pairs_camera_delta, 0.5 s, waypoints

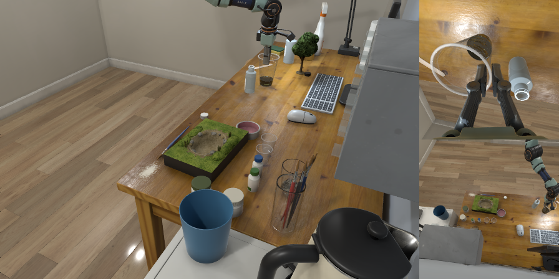R 247 -344 1359, 6 72 69, -34 67 -66, 7. Base. Camera 624, 0 -82 -57

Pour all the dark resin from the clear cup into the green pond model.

position x=+9 y=-30 z=-44 rotation rx=+0.0 ry=+0.1 rz=-0.1 grip=-7 | base forward=+0 left=+0 turn_left=+0.0
